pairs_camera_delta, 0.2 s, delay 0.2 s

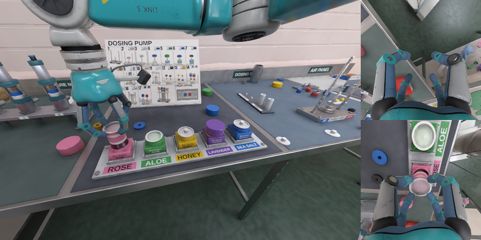R -157 14 281, -1 82 57, -49 49 -72, 40, tips 0 -27 123, 26 0 123, 0 26 123, -27 0 122. L -379 113 76, -1 82 57, 47 51 -72, 59, tips 0 36 123, 36 0 123, 0 -36 123, -36 0 123. Base. Head -29 34. Camera 273, 0 -82 -57

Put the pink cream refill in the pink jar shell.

R: position x=+1 y=+14 z=+8 grip=-15 thumb thumb_x=+0 thumb_y=+7 thumb_z=-2 index index_x=-9 index_y=-3 index_z=-3 middle middle_x=-1 middle_y=-9 middle_z=-3 ring ring_x=+10 ring_y=-3 ring_z=-3 | L: position x=+0 y=+0 z=+0 grip=+1 thumb thumb_x=+0 thumb_y=+0 thumb_z=+0 index index_x=+0 index_y=+0 index_z=+0 middle middle_x=+0 middle_y=+0 middle_z=+0 ring ring_x=+0 ring_y=+0 ring_z=+0 | base forward=+0 left=+0 turn_left=+0.0
